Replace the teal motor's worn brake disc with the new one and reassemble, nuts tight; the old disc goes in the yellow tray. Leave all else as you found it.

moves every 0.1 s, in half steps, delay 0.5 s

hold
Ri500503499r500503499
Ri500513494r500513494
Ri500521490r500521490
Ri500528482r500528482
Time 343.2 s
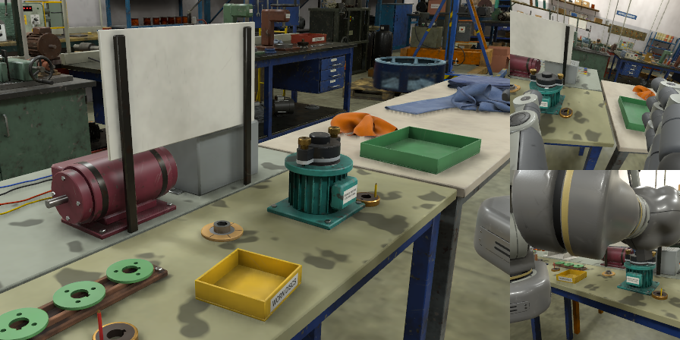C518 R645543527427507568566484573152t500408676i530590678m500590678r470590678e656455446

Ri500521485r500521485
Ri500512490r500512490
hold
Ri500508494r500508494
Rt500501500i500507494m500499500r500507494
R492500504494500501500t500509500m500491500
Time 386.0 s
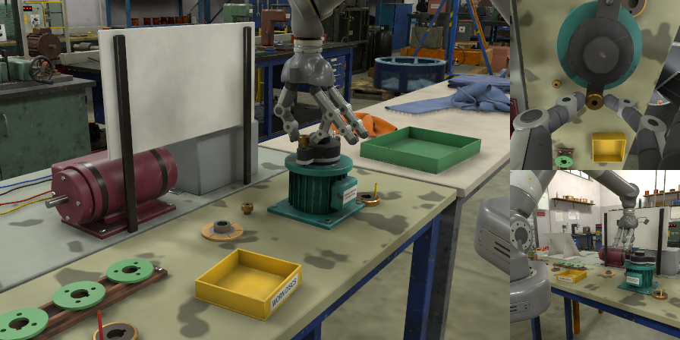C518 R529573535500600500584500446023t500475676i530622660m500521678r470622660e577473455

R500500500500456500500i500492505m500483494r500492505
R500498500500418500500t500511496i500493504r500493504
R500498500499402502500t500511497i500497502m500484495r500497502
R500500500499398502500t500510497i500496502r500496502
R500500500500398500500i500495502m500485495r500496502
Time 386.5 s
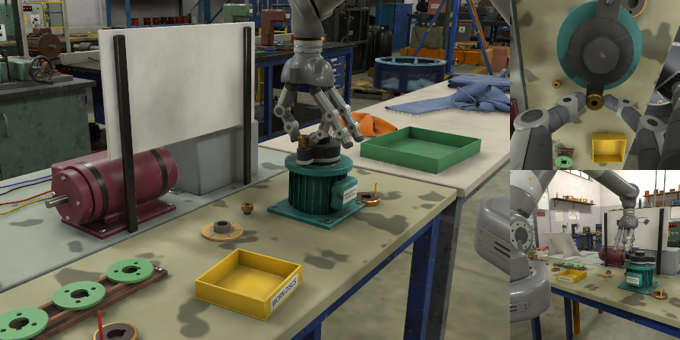C518 R529573535500600500585500448023t500475675i530611668m500521678r470611668e577473455

R501498498500398500500t500509497i500497501m500486495r500498501
R501500498500400500500i500497502m500487495r500497501
R500500500499400502500t500508498i500495502m500488496r500497501
R501498498499398502500i500495502
R503500500500398500500i500498501r500496502
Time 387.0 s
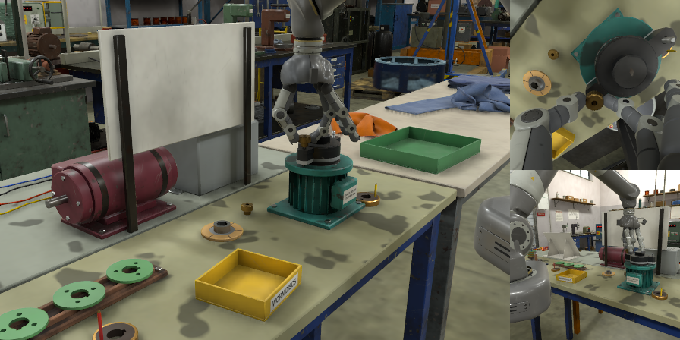C518 R529573535500600500590500543023t500475676i530601674m500522678r470602674e583470460

R503500500500400500500i500498501r500496502
R502500501500400500500m500489496
R502500501500398500500t500507498m500490497
R502500501500398500500
R502500501500400500500t500506498m500491497
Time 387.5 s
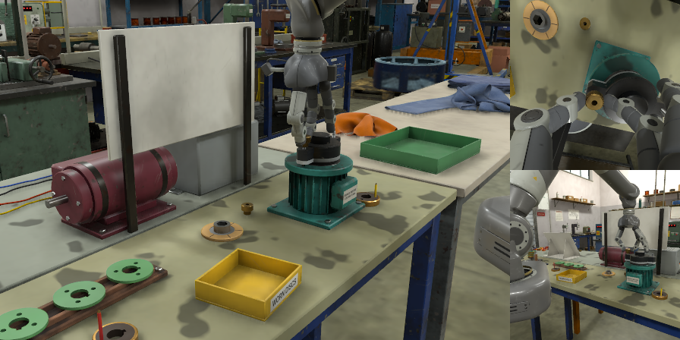C518 R529573535500600500514500599024t500475676i530597675m500522678r470598675e588469464

R502500501500400500500
R502500501500400500500
R502500501500400500500
R502500501500398500500
R500500503500398500500
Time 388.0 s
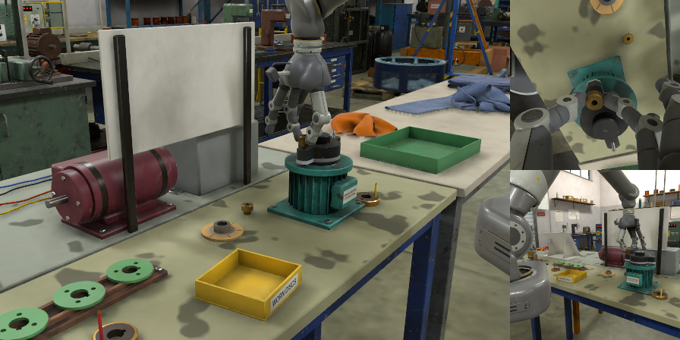C518 R529573535500600500426500567024t500475676i530595676m500522678r470595676e593469469

R500500503500400500500
R500500500500400500500
R500500500501398498500m500490497
R500500500501398498500t500507498
R500498500500400500500
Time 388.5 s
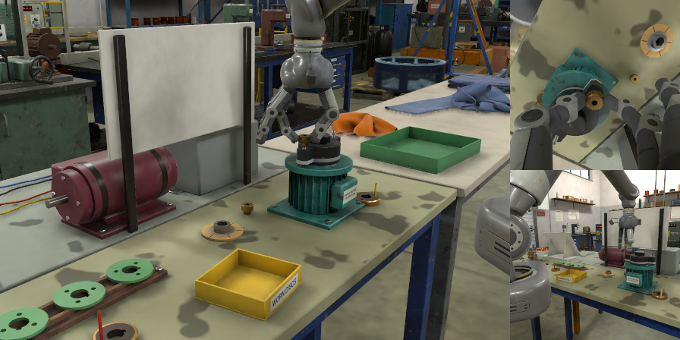C518 R529573535500600500401500486024t500475676i530595676m500522678r470595676e598469473

R502498501500400500500
R502498501500398500500e510502510
R500498500500404500500
R500498500500432500500t500505498m500491497
R500498500500462500500
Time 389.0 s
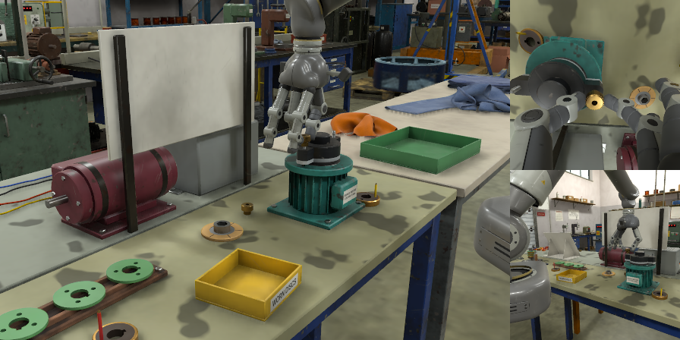C518 R529573535500600500465500406024t500475676i530595676m500522678r470595676e602470477

R500498500500474500500i500501499m500492497r500501499
R500498500500476500500m500491497
R500498500500478500500t500507498m500489496
R500498500500478500500t500508498m500487496e512506514
R501500498500476500500i500499500m500486495r500499500e529516537
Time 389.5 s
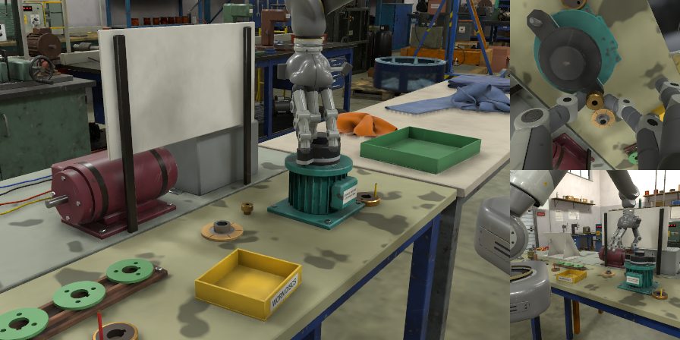C518 R529572535500600500530500405024t500475676i530595676m500522678r470595676e604470480

R500500500500476500500e547528558
R500498503499484502500i500499501m500487496r500499501e540526550
R500496503499494502500
Rt500507498m500489497
Rm500490497
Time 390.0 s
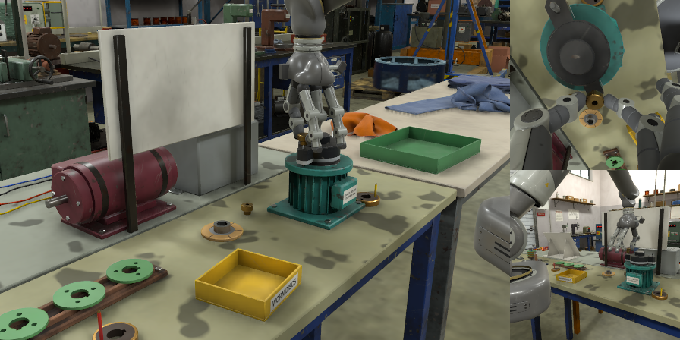C518 R529572535501600500552500414023t500475676i530595676m500522678r470595676e608472484

Rt500505498m500491497
R500492500i500501499m500492497r500501499e506502502
R501480498i500502499r500502499e510502503
R518474496503504502500t500504499i500504498r500504498e526488492
R540474493506508505500t500506498i500502499m500490497r500502499
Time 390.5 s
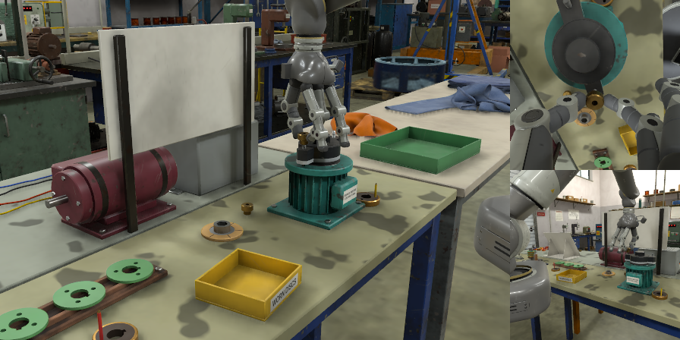C518 R529572535500600500556500417024t500475676i530595676m500522678r470595676e613475490

R562482487512514511500t500508498m500487496
R575496484518518516500t500508497i500498501r500498501
R584514481520520520500
R590532480519524522500i500498501m500488496r500498501
R589550482514530521500
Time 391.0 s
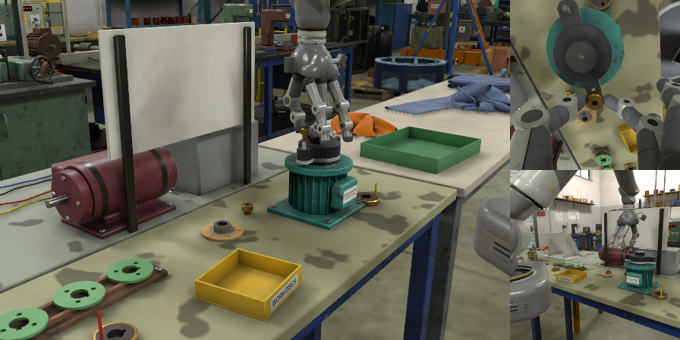C518 R533567535498600502553503415024t500475676i530598675m500522678r470598675e619472488

R582562484505532516500
R571572489496532509500
R560582493488532503500
R546588495482530497500
R535590496477528488500
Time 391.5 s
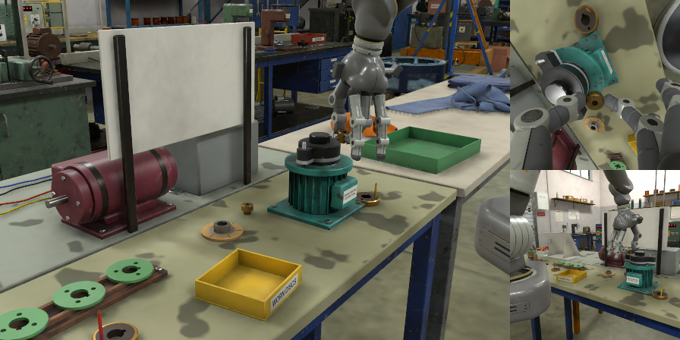C518 R556573530483596522530526408023t500475675i530596676m500522678r470596676e635457463

R523590500473526482500
R513586502473522482500
R509576502479516484500
R504558501490510490500
R501534498498506496500
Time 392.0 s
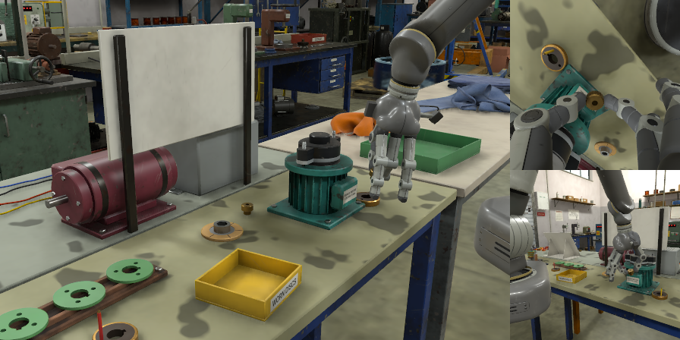C518 R572596527488598515501515401023t500475675i530596676m500522678r470596676e635461471

R501512498
R500502500500500500500
hold
hold
hold
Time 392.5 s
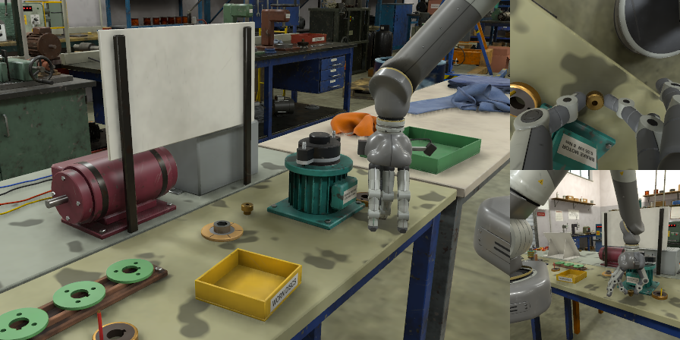C518 R574615527500600500488500401023t500475675i530596676m500522678r470596676e629473490

hold
R502502501499500502500
R502504501496500502500
R502508501496500502500
R500510500
R500510500
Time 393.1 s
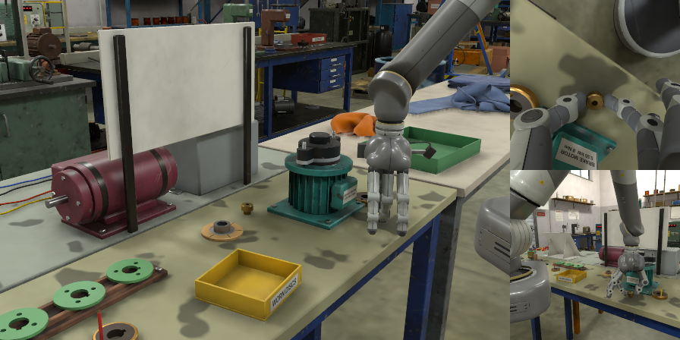C518 R574615527500600500488500401023t500475675i530596676m500522678r470596676e629473490

R500510500
R500500500t500508498i500499500m500486495r500499500
R501498498
Rm500486495
Rt500509497
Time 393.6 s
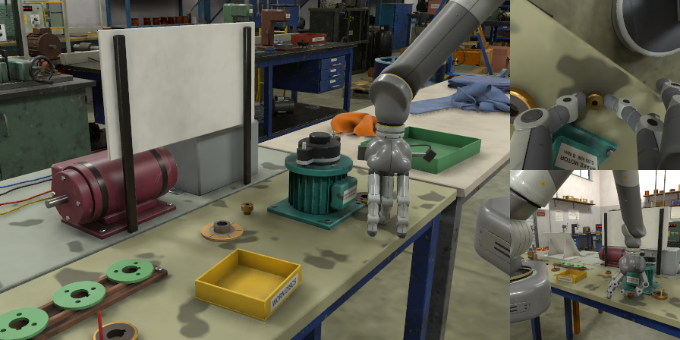C518 R574617527499600498488498401023t500476675i530596676m500522678r470596676e630475492

hold
hold
Rt500507498m500489496
Rt500503500m500496499
Rt500499500m500501500
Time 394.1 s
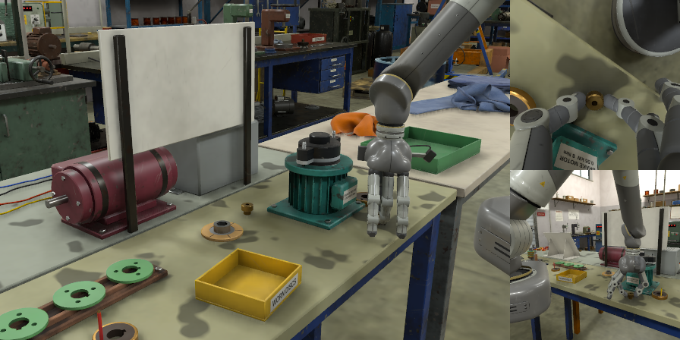C518 R574617527499600498488498401025t500475676i530594676m500523678r470594676e630475492

R500498500t500498500m500502500
R500482500t500496500m500503500
R500462500502500501500t500495500m500503500
R500434500506510505500t500489500i500513493m500511500r500513493
R498414499511524508500t500487500i500520489m500514500r500520489
R493404502517536518500
R486404505522544524500i500515490r500515490
R477404510521552526500i500512491r500512491
R466406515516558525500i500510492r500510492
R454412525512562524500
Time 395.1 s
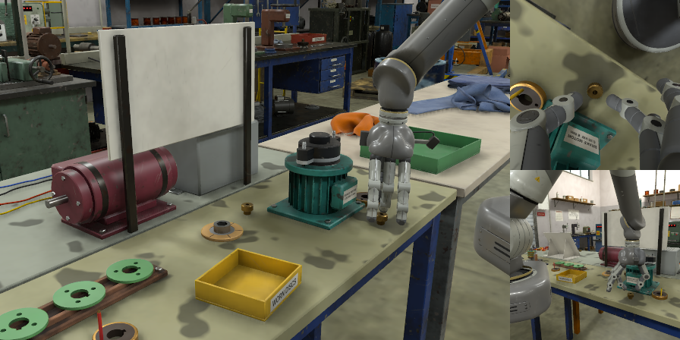C518 R574603528495600503479502402044t500465676i530604671m500532678r470604671e633466481

R440422533508560523500i500503497r500503497
R431438538501556516500
R429454541497552508500i500501499r500501499
R423474545495548504500
R417490547494544501500
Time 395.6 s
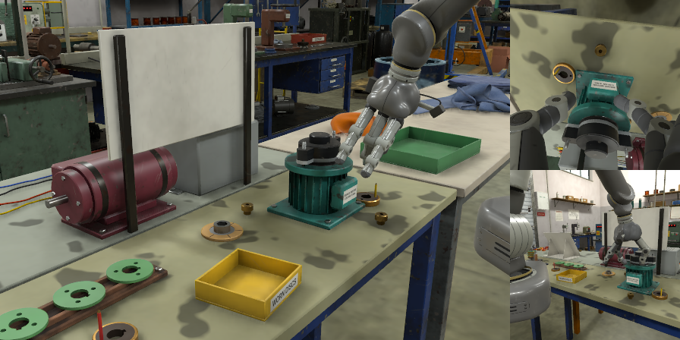C518 R566577532481594528432508427057t500459676i530623658m500539678r470623658e631454452

R430514540497534500500
R456536525500520500500
R482542511502510501500
R495538504
R501528498
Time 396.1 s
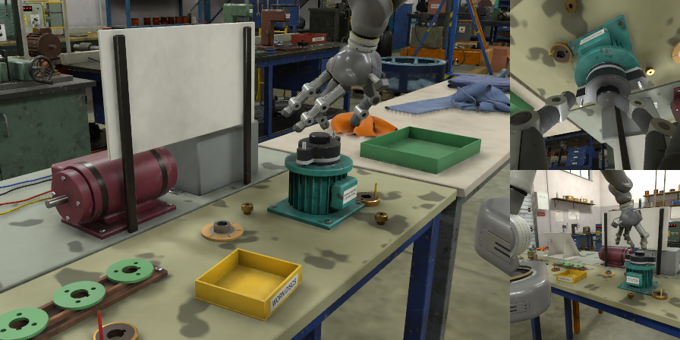C518 R543566545491594533404500471057t500459676i530625657m500539678r470625657e621458464

hold
hold
hold
Rt500501500m500499500
R500502500t500509500m500491500
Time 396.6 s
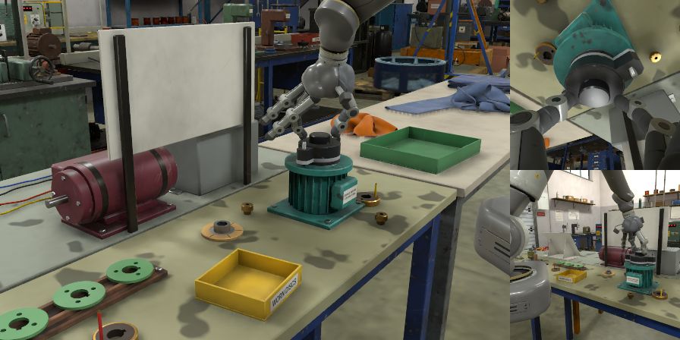C518 R539575547493594534402500479057t500459676i530625657m500539678r470625657e614463473

R500504500t500512500m500488500
Rt500512500m500488500
Rt500503499i500500501m500496499r500500501
Rt500513496i500496503m500479493r500496504
Rt500524491i500493506m500462484r500493506
Rt500531488i500493506m500455478r500493506
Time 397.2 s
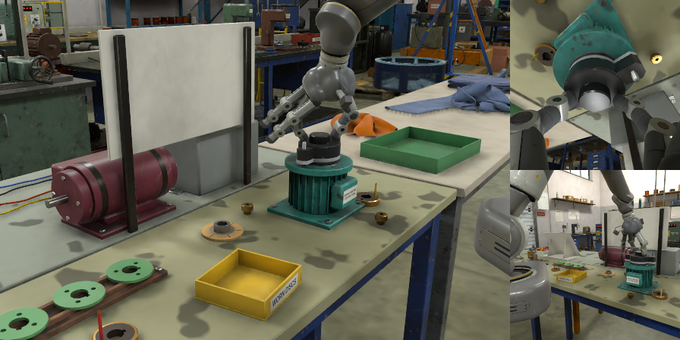C518 R539576547493594534402500478047t500464676i530625657m500533678r470625657e614463473

Ri500492506r500492506
Rt500532488i500492506m500454478r500492506
Ri500492506r500492506
Ri500492505r500492505
R500498500i500492505r500492505
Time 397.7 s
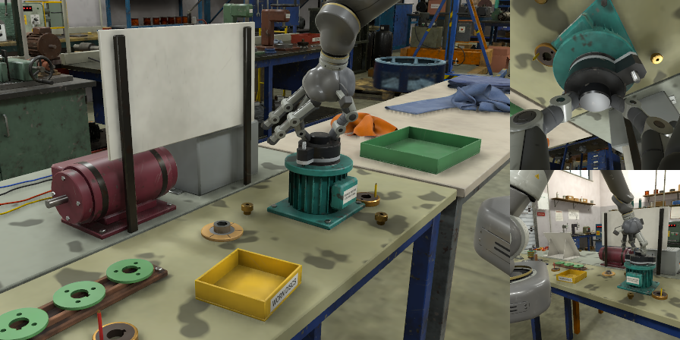C518 R539576547493594534402501478042t500466676i530619661m500531678r470619662e614463473

R500488500i500492505r500492505
R500476500i500492505r500492505
R499462502i500492504r500492504
R500452500
R500438497i500495502
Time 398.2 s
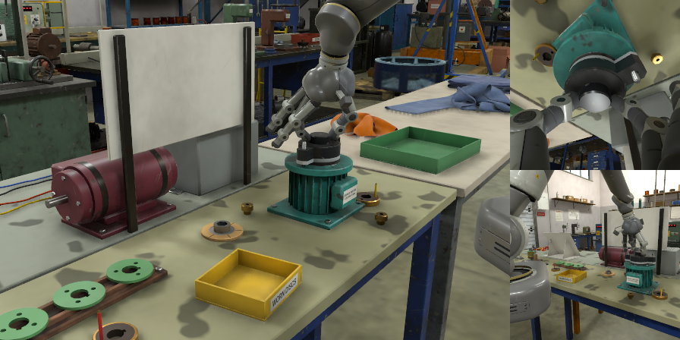C518 R539576547493594534402501478041t500467675i530607670m500531678r470607670e614463473

R500436493i500496502r500496502
R502442477
R504454458
R505464431
R506472409
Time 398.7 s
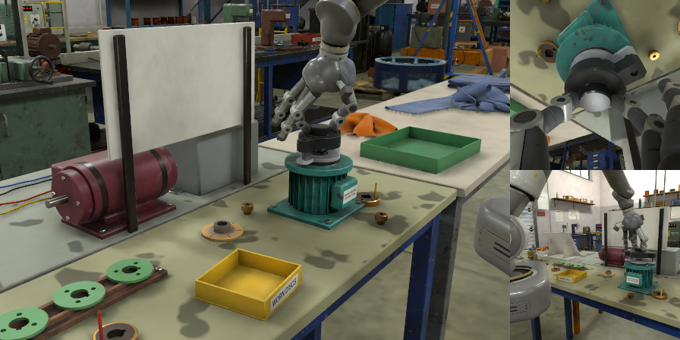C518 R539568548493594534402500478041t500467675i530597675m500531678r470598675e616462470

R507490398
R507510398
R508534403
R508550413
R507564425
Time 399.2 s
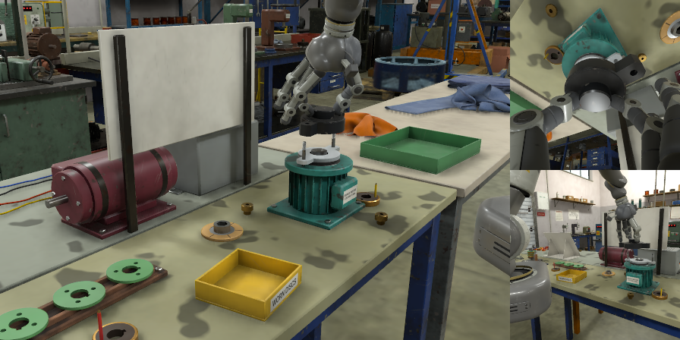C518 R540558530492594534402500478041t500467675i530594676m500531678r470595677e619456456

R505576436
R503584450
R503590460
R503592472e461522558
R503590480e454528561
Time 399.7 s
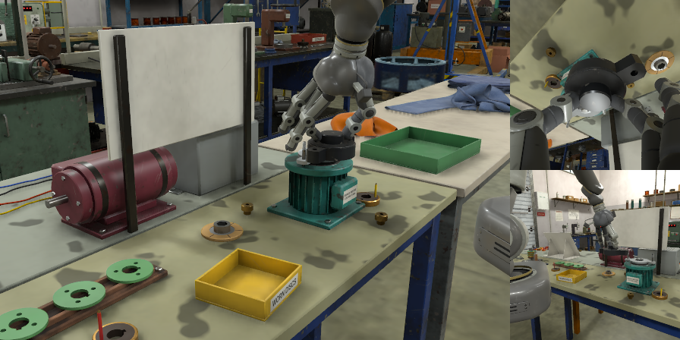C518 R541570508493594534402500478041t500467675i530594676m500531678r470595677e620453445

R502576487e455528546
R502560491e459526531
R504540495e470520520
R504524498e482516511
R504506498e493508502
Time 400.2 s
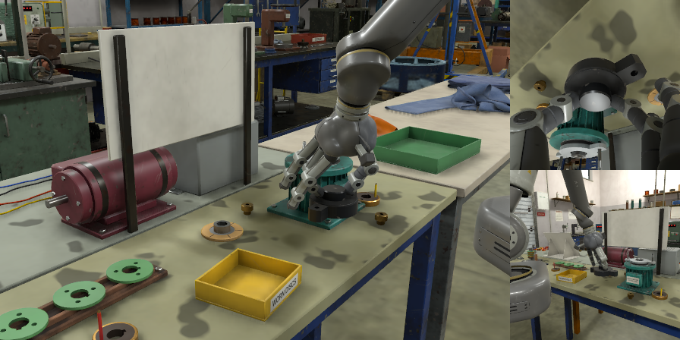C518 R542597499493594534402501478041t500467675i530594677m500531678r470595677e610458459

Re498500499
hold
hold
R501492498
R501494498
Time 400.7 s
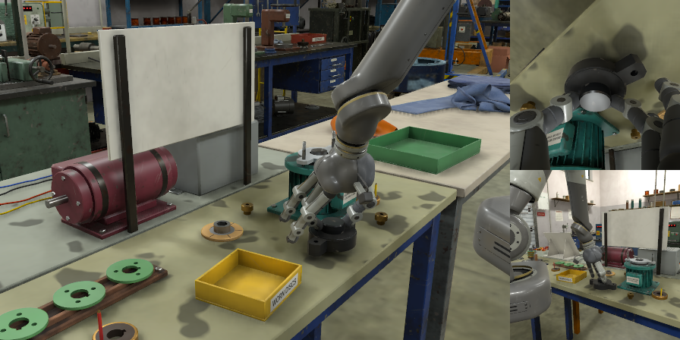C518 R542609498493594534402501478041t500467675i530594677m500531678r470595677e602463465

R502498497
R502502497
R502502497
R501502498
R501502498
R501502498
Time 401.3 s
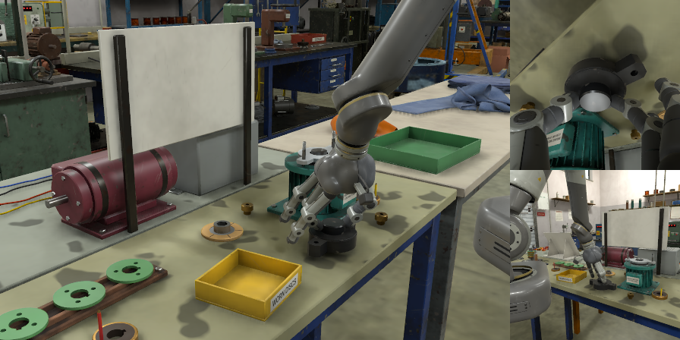C518 R542610498493594534402500478041t500467675i530594677m500531678r470595677e602463465

R501506498
R501510498
R501492498
hold
hold
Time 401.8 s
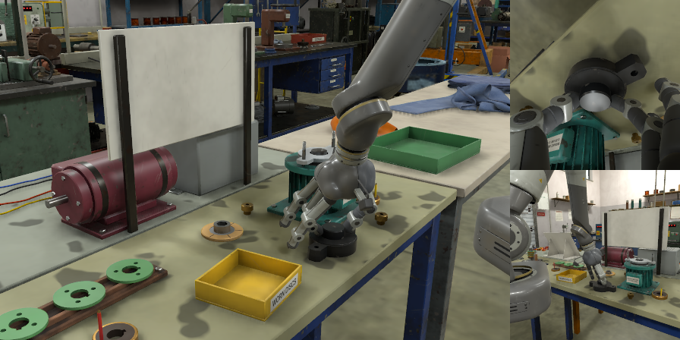C518 R542612498493594534402500478041t500467675i530594677m500531678r470595677e600464466

hold
hold
hold
R501500498t500516495m500475492
Rt500499500m500499500
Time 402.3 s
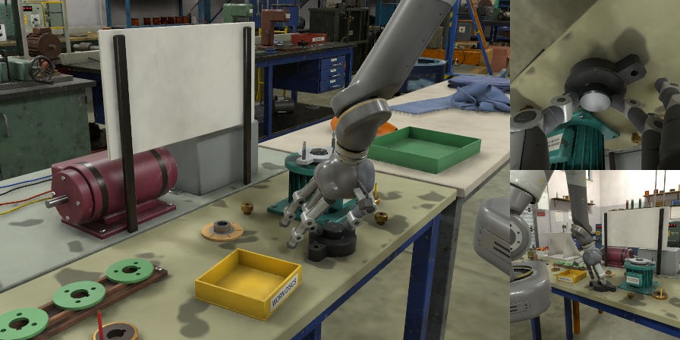C518 R542612498493594534402500478041t500467675i530594677m500531678r470595677e600464466

Rt500498500m500501500
Rt500497500m500502500
Rt500497500m500503500
R500498500t500492500i500509496m500507500r500509496
R500484500t500482500i500517491m500518500r500517491
R500464503t500477500i500517490m500523500r500518489
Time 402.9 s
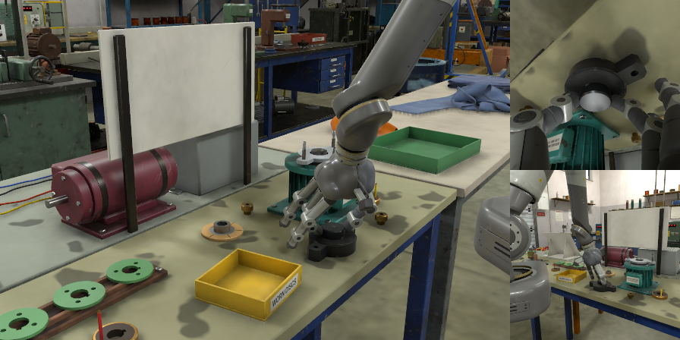C518 R542612498493594534402500478046t500464676i530594677m500534678r470595677e600464466

R502440514498498503500t500475500i500516490m500525500r500514490
R501424526497498508500i500514490r500512491
R502422544496498515500i500512491r500512491
R501426556496496519500i500507494r500509493e556474459
R497434563492496517500i500504496m500501500e544484475
R496440565492498511500r500502498e538496503
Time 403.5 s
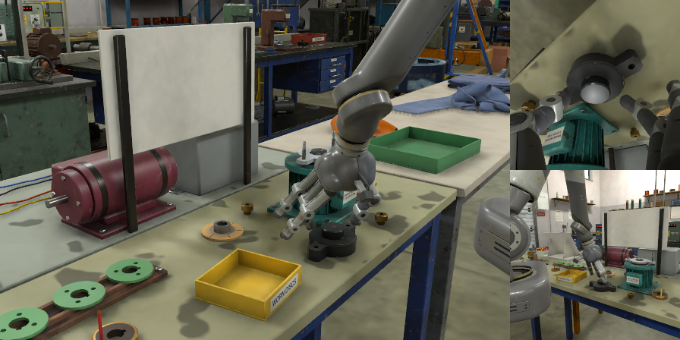C518 R542604499491594533403499478089t500444676i530612667m500556679r470612667e606460462

R497444568489498504500i500502498e532504524
R495442576484498498500i500505496
R493442585480500493500i500505496
R491448588478500486500i500503497e489532577
R491458586478500479500
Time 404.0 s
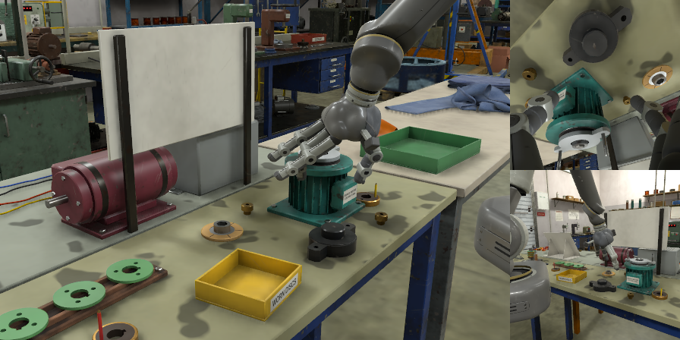C518 R542585513478593528404485476108t500434676i530622660m500565678r470624658e620455455

R489474584481500476500
R491496578482500477500i500503497
R495530554488500483500
R497556528494500491500
R499562512499500494500
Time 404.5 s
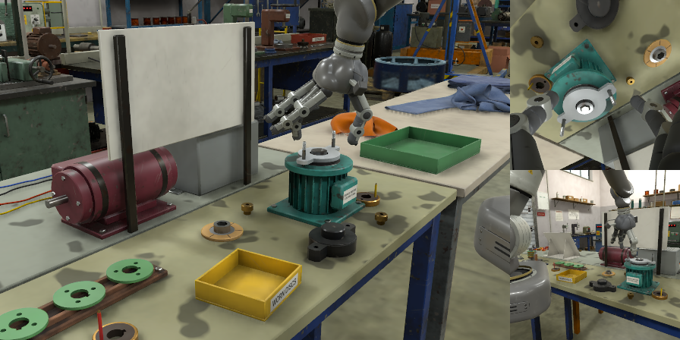C518 R540570536487599510403489477108t500433676i530623659m500565678r470624657e621462473

R500558503
R500548500
R501534498
R500516500
R500504500
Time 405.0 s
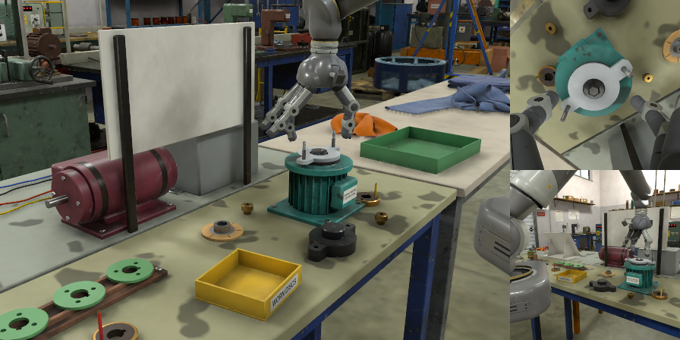C518 R539578548500600499402500478108t500433676i530622659m500565678r470624657e611476490

hold
hold
R501500498t500505500i500503498m500496500
Rt500511500m500489500
Rt500508501i500501499m500488501r500498502
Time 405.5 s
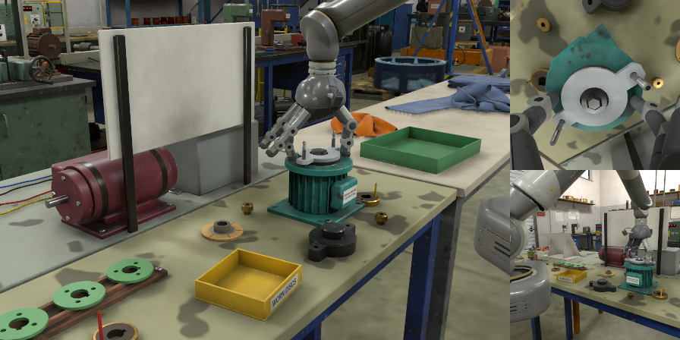C518 R539586548500600500402500478108t500433676i530622659m500565678r470624657e610478492

Rt500501500i500501499m500499500r500501500
Rm500495500
Rt500513500i500495504m500475497r500497502
Rt500527498i500493506m500456491r500493506
Rt500533497i500493506m500450488r500491508
Rt500531497i500492506m500452489r500492506
Rt500532496i500492506r500494504
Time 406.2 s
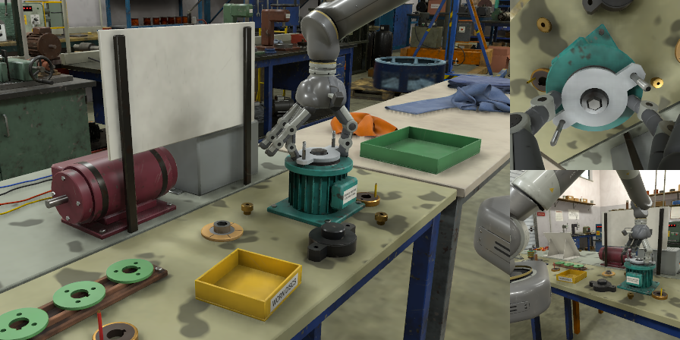C518 R539586548500600500402500478096t500438676i530624657m500557679r470625657e610478492

Rt500529497i500492506m500458491r500495504
R503496500t500525498i500492505m500462493r500493504
R503484500t500523498i500492505m500465494r500493504
R500470500t500521499i500493504m500467495r500495503
R500458500i500492504m500468495r500494503
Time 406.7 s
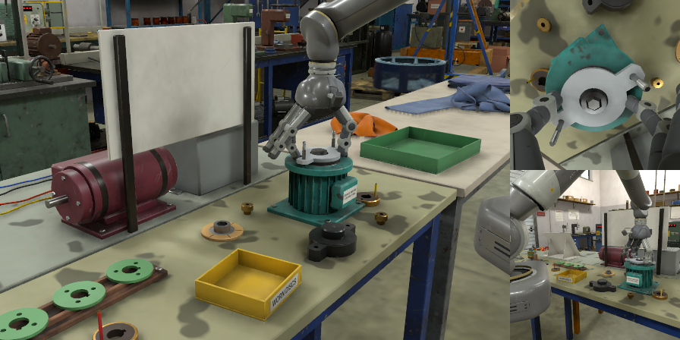C518 R539586548500600500402501478091t500440676i530614665m500554678r470612667e610478492

R501450498t500520499r500495503
R501442498i500494503
R503432490502500501500t500521499i500494503r500496502
R505442464508500509500
R507462435516502515500
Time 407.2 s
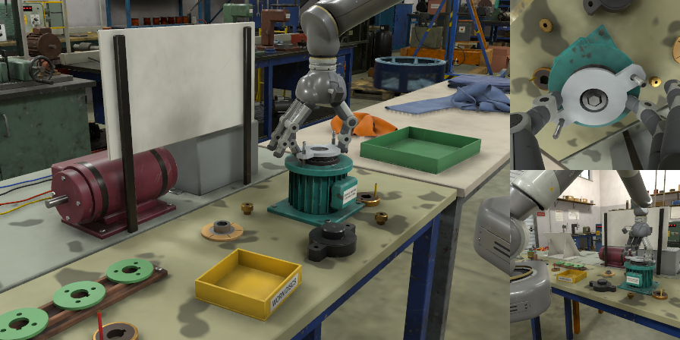C518 R539580548500600500403500478091t500440676i530602673m500555678r470603673e611476491

R508486416520502520500
R509506412523500522500m500467495r500499500
R511524408518500519500t500530496m500455490
R509536402512500514500t500535495m500449487r500499500
R505546404504500505500t500536495m500448486r500498500
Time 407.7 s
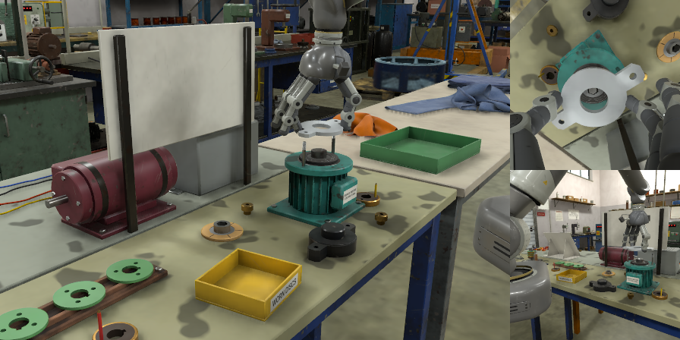C518 R540568538492599509403494478092t500440676i530595676m500555678r470597676e617466478

R505554411497500498500
R503562427487500488500
R502566441477500478500
R499568459474500475500e461538588
R497570470477500478500e458546589
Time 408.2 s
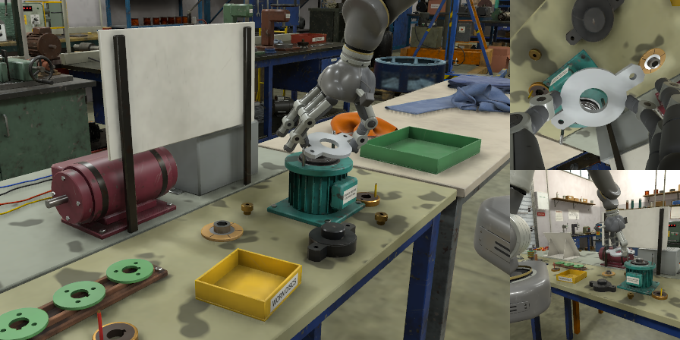C518 R541577513480596521404485477091t500440676i530595676m500554678r470595676e622454454

R499558482485500486500
R500540490492500494500
R501518496
hold
hold
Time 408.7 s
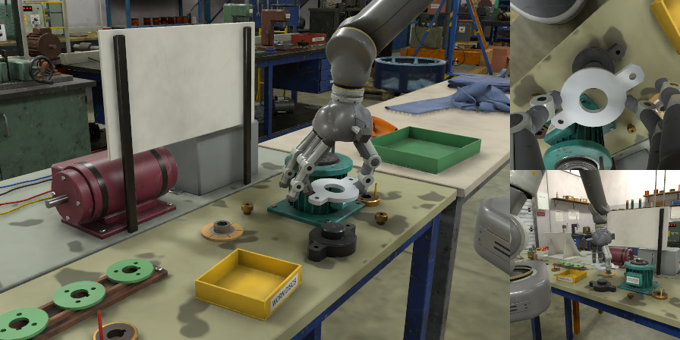C518 R542597499499600502402499479091t500440676i530595677m500553678r470594676e613462470

hold
hold
R500500500
R498504499
R498506499
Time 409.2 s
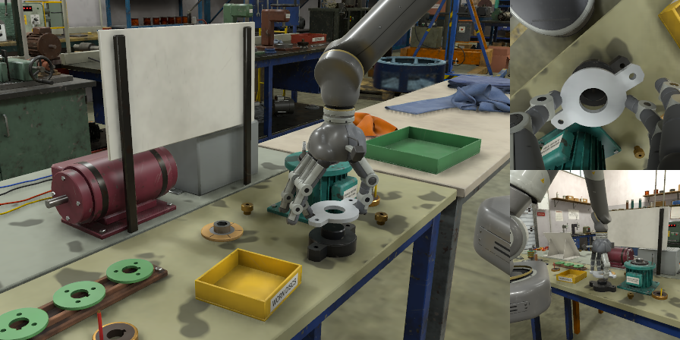C518 R542601499500600500402500479091t500440676i530595677m500553678r470594676e610465475

R501506498
R501506498
R500506500
R500508500
R500508500
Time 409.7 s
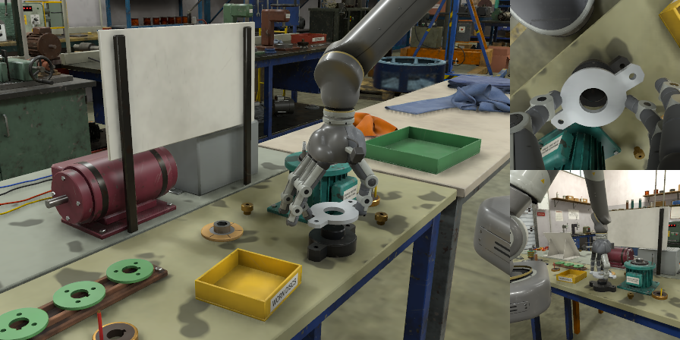C518 R541603499500600500402500479091t500440676i530595677m500553678r470594676e610466476

R501506498
R500506500
R500508500
R500508500
R501506498
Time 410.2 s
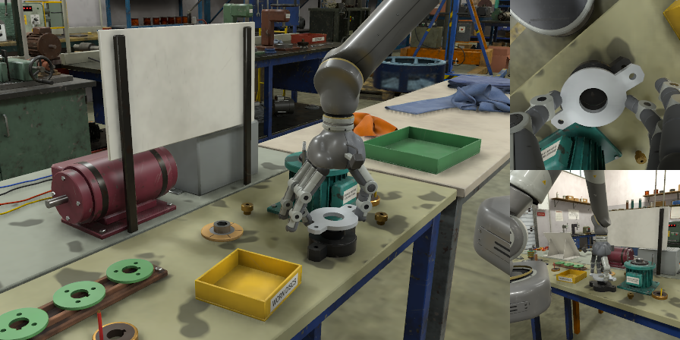C518 R541606498500600500402500479091t500440676i530595677m500554678r470594676e608467477

R501506498
R500508500
R500496500
hold
hold
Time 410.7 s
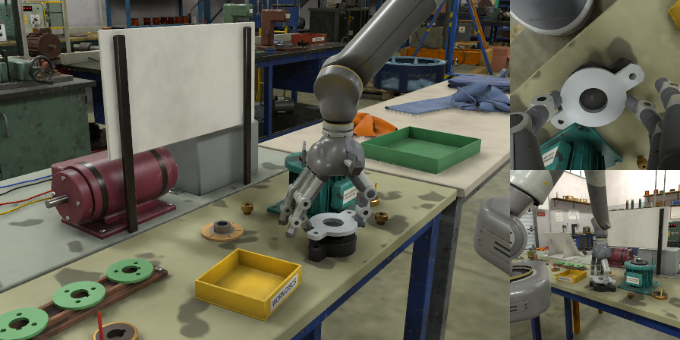C518 R541609498500600500402500479091t500440676i530595677m500554678r470594676e607468479

hold
hold
hold
R502500501t500527497m500460492
R502500501500498500500t500509500m500486499
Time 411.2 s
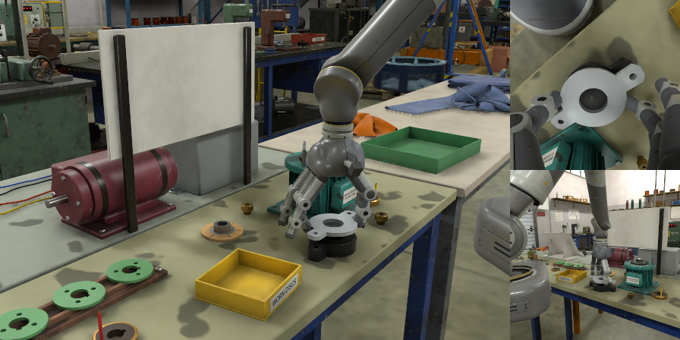C518 R541609498500600500402500479091t500440676i530595677m500554678r470594676e607469479

Rt500499500m500501500
Rt500498500m500502500
Rt500497500m500502500
R501498498m500501500
R501490498t500497500i500504498m500503500r500504498
R500480500
R500476500t500499500i500507497m500504500r500507497
R500478500t500499500i500516491m500506500r500516491
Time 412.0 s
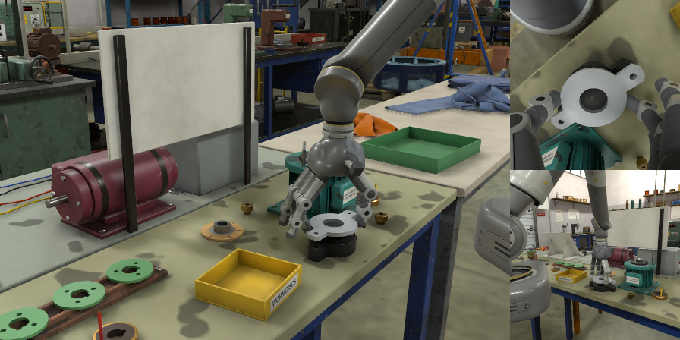C518 R541609499500600500402500478096t500437676i530595677m500557678r470594676e607469479

R500486500i500516490r500519489
Ri500519487
Rt500499500i500514490r500511492
Ri500510492r500509493
hold
